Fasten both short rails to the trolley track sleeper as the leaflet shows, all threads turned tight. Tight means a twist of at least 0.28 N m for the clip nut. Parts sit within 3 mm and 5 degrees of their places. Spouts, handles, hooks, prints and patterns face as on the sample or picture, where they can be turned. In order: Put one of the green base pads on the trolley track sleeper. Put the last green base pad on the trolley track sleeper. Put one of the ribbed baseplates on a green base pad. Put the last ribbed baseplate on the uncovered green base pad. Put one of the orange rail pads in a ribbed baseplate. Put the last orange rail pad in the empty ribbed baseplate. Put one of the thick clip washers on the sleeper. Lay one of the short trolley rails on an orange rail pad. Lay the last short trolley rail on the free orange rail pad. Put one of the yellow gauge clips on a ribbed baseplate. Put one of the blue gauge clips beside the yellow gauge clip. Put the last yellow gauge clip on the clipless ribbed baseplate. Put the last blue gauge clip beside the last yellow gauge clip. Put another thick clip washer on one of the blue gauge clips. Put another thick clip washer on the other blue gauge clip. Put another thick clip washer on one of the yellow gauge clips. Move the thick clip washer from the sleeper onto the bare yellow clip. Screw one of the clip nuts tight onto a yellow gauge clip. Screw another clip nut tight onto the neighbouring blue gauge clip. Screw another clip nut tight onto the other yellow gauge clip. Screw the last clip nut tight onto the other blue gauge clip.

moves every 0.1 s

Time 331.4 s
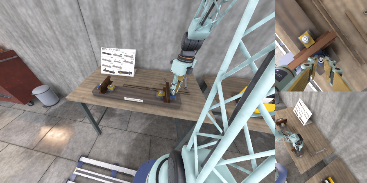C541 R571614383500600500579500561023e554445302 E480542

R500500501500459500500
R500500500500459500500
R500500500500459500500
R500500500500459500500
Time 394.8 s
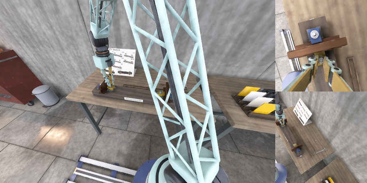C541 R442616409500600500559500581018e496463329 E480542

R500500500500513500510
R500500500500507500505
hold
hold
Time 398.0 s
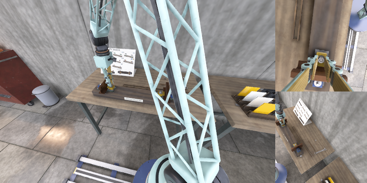C541 R442614409500600500487500401023e497462329 E480542

R500500500500459500500
R500500500500459500500
R500500500500459500500
R500500500500459500500
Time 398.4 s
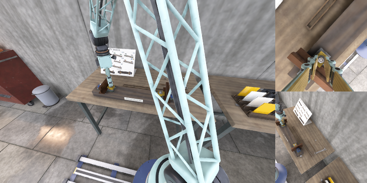C541 R442614409500600500546500411023e497462329 E480542

R500500500500459500500
R500500500500459500500
R500501500500458500500
R500502500500463500500
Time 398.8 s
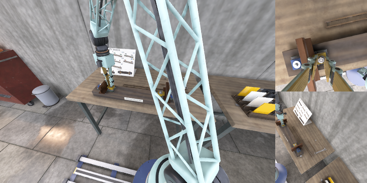C541 R442615409500600500588500453023e497463329 E480542

R500503500500472500500
R500503500500481500500
R500503500500488500485
R500501500500494500500
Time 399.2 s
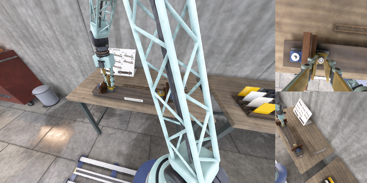C541 R442616409500600500597500477019e496463329 E480542

hold
R500500500
hold
R500500500500510500500
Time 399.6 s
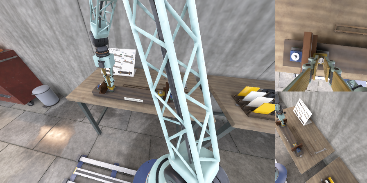C541 R442616409500600500597500477018e496463329 E480542

R500500500500525500500
R500500500500536500500
R500500500500540500500
R500500500500541500500
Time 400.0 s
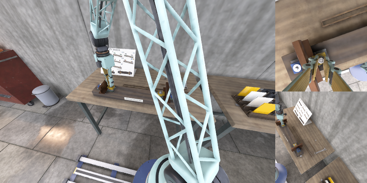C541 R442616409500600500572500431018e496463329 E480542

R500500500500541500500
R500500500500541500500
R500500500500542500500
R500500500500542500500
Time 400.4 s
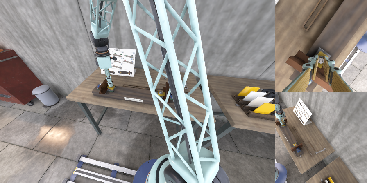C541 R442616409500600500520500402018e496463330 E480542

R500500500500542500500
R500500500500541500500
R500500500500541500500
R500500500500542500500
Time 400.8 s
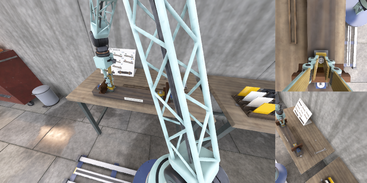C541 R442616409500600500460500408018e496463330 E480542

R500500500500542500500
R500500500500541500500
R500500500500541500500
R500500500500542500500
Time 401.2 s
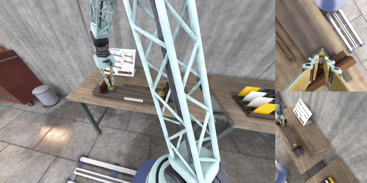C541 R442616409500600500415500448018e496463330 E480542

R500500500500542500500
R500500500500542500500
R500500500500541500500
R500500500500541500500
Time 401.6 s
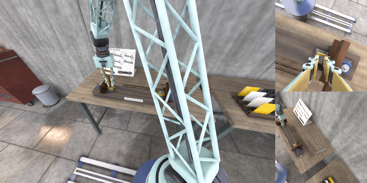C541 R442616409500600500400500507018e497463329 E480542

R500500500500541500500
R500500500500542500500
R500500500500542500500
R500500500500542500500
